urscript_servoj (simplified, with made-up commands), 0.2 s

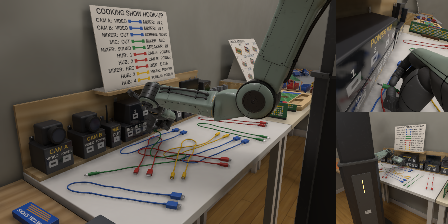R joints 51 10 81 -45 -77 111, 304 -522 41, 16 -40 -90, -86 -51 7, 0, tips 23 43 129, 25 65 132, 8 54 75, -13 52 67. Torso joints 758. Base. Camera 624 500 426, -33 -90 -27, -94 35 -1
servoj([0.8953, 0.1810, 1.4151, -0.7938, -1.3394, 1.9376])
rq_move(255)
set_thumb([0.023, 0.043, 0.129])
set_index([0.025, 0.065, 0.132])
set_middle([0.008, 0.054, 0.075])
set_ring([-0.013, 0.052, 0.067])
set_torso([0.758])
set_base([0.000, 0.000, 0.0000])

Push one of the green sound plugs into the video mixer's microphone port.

servoj([0.8980, 0.2042, 1.3862, -0.7951, -1.3330, 1.9422])
set_thumb([0.025, 0.068, 0.113])
set_index([0.031, 0.041, 0.114])
set_middle([0.008, 0.054, 0.076])
